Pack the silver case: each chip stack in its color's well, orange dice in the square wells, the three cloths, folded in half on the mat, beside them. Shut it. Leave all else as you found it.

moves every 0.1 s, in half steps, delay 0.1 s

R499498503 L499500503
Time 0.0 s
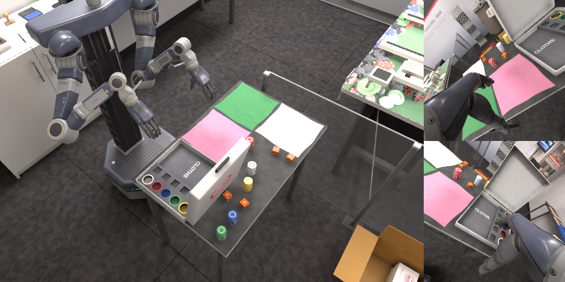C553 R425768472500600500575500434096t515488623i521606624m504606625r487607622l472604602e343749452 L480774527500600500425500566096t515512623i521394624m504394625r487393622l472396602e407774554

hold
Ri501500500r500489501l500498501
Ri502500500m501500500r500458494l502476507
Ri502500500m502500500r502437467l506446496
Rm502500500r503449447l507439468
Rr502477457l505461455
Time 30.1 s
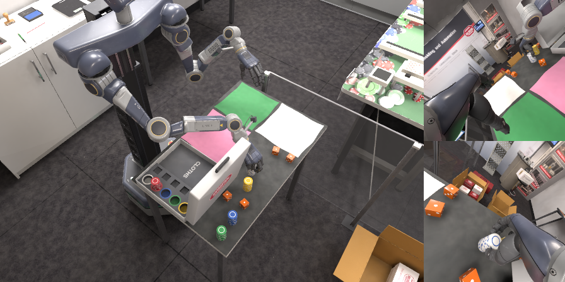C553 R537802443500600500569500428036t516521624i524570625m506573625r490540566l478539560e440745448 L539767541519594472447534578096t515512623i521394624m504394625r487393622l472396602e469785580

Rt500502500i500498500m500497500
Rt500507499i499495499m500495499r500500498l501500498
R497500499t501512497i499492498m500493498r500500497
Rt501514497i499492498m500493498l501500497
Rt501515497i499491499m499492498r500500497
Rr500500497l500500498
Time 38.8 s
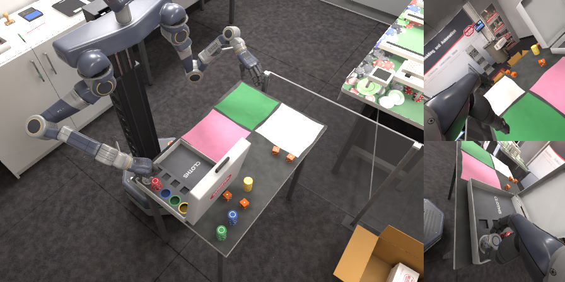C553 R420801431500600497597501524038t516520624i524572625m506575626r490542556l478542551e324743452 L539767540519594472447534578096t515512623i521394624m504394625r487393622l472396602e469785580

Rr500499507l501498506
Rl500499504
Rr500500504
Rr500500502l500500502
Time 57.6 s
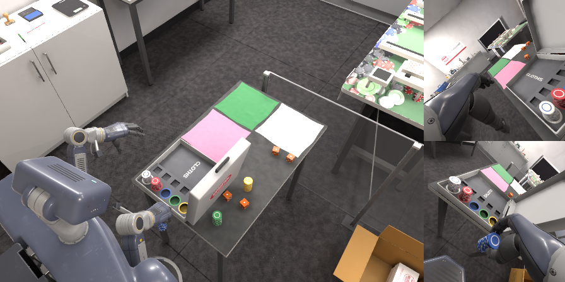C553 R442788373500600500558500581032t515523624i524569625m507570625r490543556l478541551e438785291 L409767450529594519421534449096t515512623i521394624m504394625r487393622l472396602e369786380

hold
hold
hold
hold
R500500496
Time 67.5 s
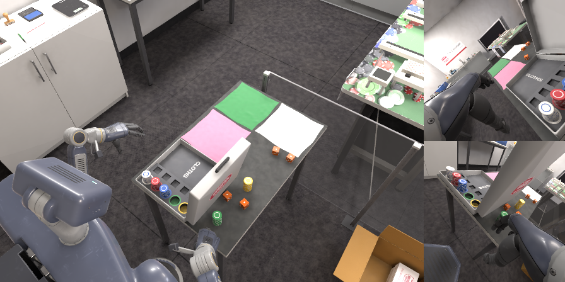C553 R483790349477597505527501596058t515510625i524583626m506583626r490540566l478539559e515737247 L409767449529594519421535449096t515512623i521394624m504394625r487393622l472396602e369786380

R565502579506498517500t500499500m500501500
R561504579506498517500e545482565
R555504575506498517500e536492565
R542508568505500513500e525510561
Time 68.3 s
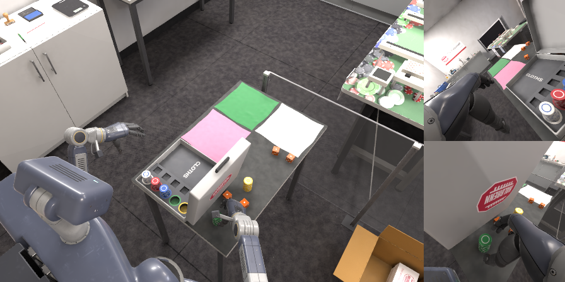C553 R502793380459590510524500597059t515509625i524584626m506584626r490540566l478539559e530732272 L409767450529594519421534449096t515512623i521394624m504394625r487393622l472396602e369786380

R499502503
hold
hold
hold
hold
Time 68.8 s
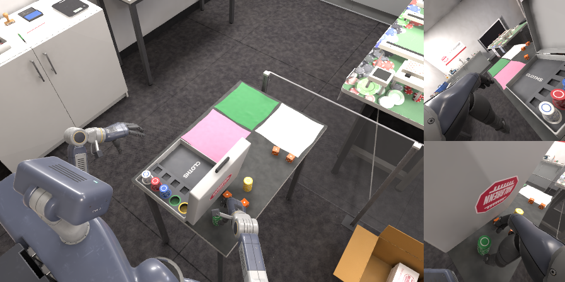C553 R503794381459591511524500597059t515509625i524584626m506584626r490540566l478539559e530734274 L409767450529594519421534449096t515512623i521394624m504394625r487393622l472396602e369786380

R497498499
hold
R497498499
R497500499
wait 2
R492512502t500502500i500499500m500498500
R486526503t501507500i499497500m500496500r500501498l501501499
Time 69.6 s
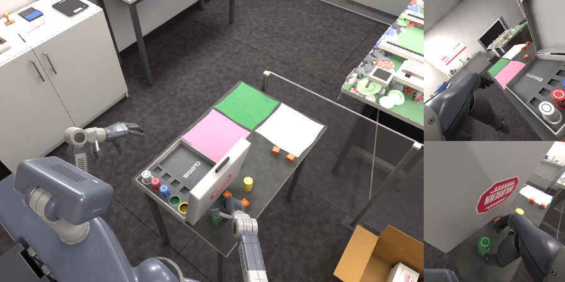C553 R502794381459591511525500597059t515509625i524584626m506584626r490540566l478539559e531734274 L409767450529594519421534449096t515512623i521394624m504394625r487393622l472396602e369786380

R483530502t500502500i500499500m500499500r500501500l501500500
R483530502t500507499i500496499m500496499r500500499l500500499
R487524502t500498500i500500499m500501500r500500501l500500501
R489520501i500501500
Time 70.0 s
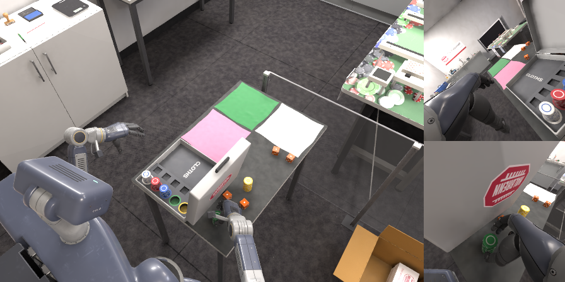C553 R499801382459590511524500597050t515515624i524580625m506580625r490540565l479539559e530738276 L409767450529594519421534449096t515512623i521394624m504394625r487393622l472396602e369786380

hold
R497502499
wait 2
Rt500505500i500495500m500495500
hold
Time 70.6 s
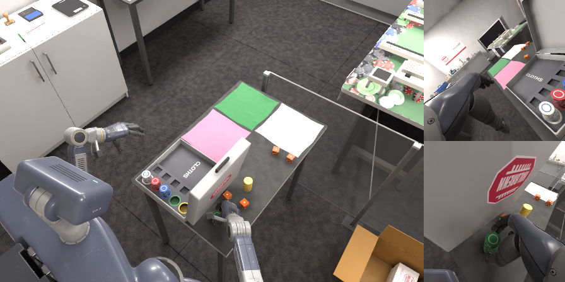C553 R498803383459591511525500597055t515512625i524582625m506582626r490541566l479539560e529740277 L409767450529594519421534449096t515512623i521394624m504394625r487393622l472396602e369786380

Ri500495500m500495500
Rt500504500i500495500m501494500
Rt500504500i500495500m501494500
Rt500504500i500495500m500494500
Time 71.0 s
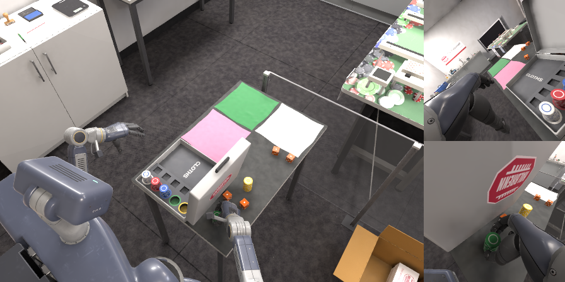C553 R498803383459591511524500597042t515518625i524575625m506575626r490541566l479539560e529740277 L409767450529594519421534449096t515512623i521394624m504394625r487393622l472396602e369786380

Rt500504500i500495500m500494500
Rt500505500i500495500m500499500
Rt499500500i500495500
Rt500504499i500498500m500496499
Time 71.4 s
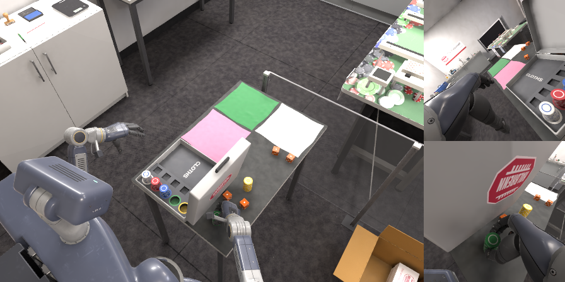C553 R498803383459591511525500597035t515521625i524570626m507571626r490541566l479539560e529740277 L409767450529594519421534449096t515512623i521394624m504394625r487393622l472396602e369786380

Rt501512497i499495498m499491497r500500498l500500498
Rt501517496i499493498m499490497r500500497
Rl501500497
Rr500500497
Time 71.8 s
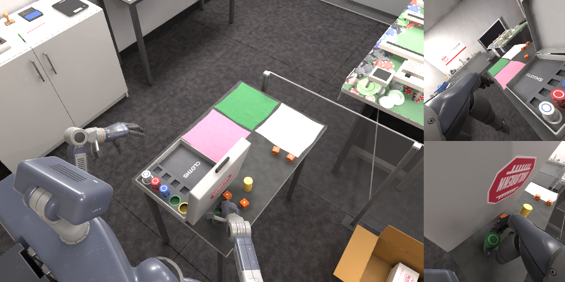C553 R498803383459591511524500597032t515522624i524569625m506570626r490541564l479539558e529740277 L409767450529594519421534449096t515512623i521394624m504394625r487393622l472396602e369786380

Ri499492498r500500497l501501497
hold
Rr500500497l500500498
R504490494l500500498
R509476486r500500497l500500498e505476488
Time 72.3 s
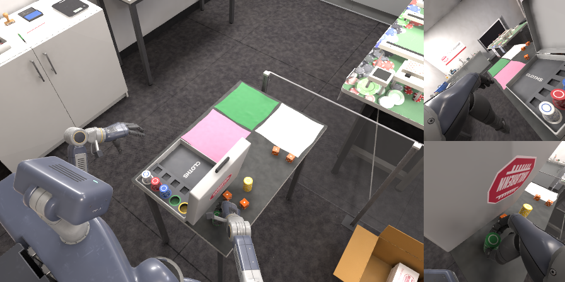C553 R498803383459591511524500597032t515522624i524569625m506570626r490541560l479540555e529740277 L409767450529594519421534449096t515512623i521394624m504394625r487393622l472396602e369786380

R501466468500504500500t501517496m500490497l500501498
R482470439500508500500r499501498l500501498
R465478423500510500500t502519496i499491498m500489497
R453484423499510498500t502521495i499490498m500488496l500501499
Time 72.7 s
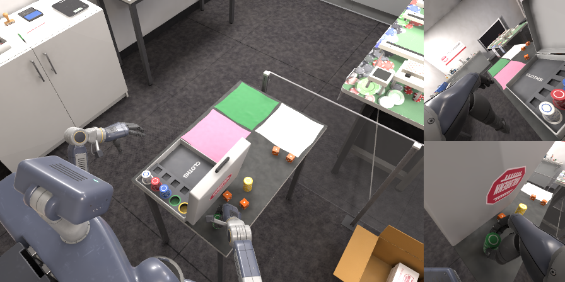C553 R497798375459591512527500596032t515522624i524569625m506570626r490541558l479541552e528736269 L409767450529594519421534449096t515512623i521394624m504394625r487393622l472396602e369785380

R445488427498508496500t502522494r500501499
R438490433497508495500
R433488440497508495500r500501499
R426486448496508493500
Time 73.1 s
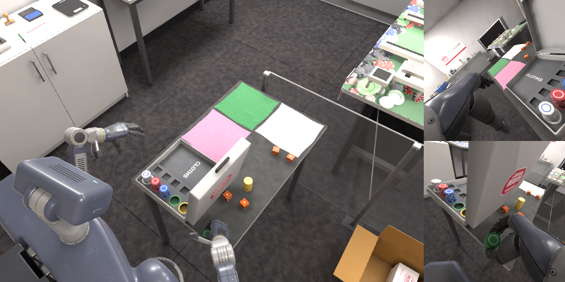C553 R486795359463592514535500594032t515522624i524569625m506570626r490542556l478542551e517740251 L409767449529594519421534449096t515512623i521394624m504394625r487393622l472396602e369785380

R421488469495510494500e445564485
R418488497496514497500e474576532
R421488525499518498500e499588581
R427488546500520500500e486606613
